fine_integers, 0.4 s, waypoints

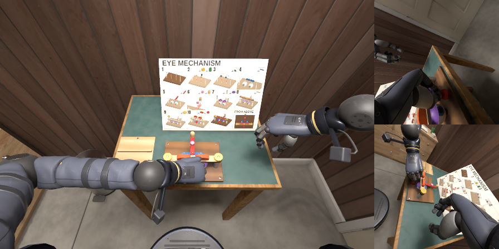R 384 -247 1034, 0 0 -100, 51 86 0, 23, tips 15 28 124, 24 66 125, 6 66 125, -10 40 66, -22 39 60. L 352 -21 911, 49 -3 -87, 1 100 -2, 0, tips 15 -42 123, 17 -52 126, 6 -44 68, -10 -42 60, -21 -40 55. Base. Head 0 52. Camera 122 0 1475, 62 0 -79, 0 -100 0
38416,-24708,103424,8251,30261,-45,2348,1534,2771,12409,2372,6624,12520,619,6615,12506,-956,3986,6586,-2153,3910,5962,35235,-2058,91096,114,26337,-351,0,1458,-4235,12314,1719,-5245,12598,619,-4401,6783,-962,-4172,5996,-2104,-4011,5460,0,0,0,13,9089

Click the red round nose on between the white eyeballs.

38612,-24678,103376,8394,30274,-5,2473,1527,2781,12411,2370,6567,12519,617,6607,12507,-963,4018,6505,-2139,3911,5969,35237,-1502,89703,212,26561,-58,0,1858,-6835,11114,2202,-2200,10993,622,-4396,6352,-1060,-4269,5683,-2133,-4141,5159,-39,0,0,0,9073
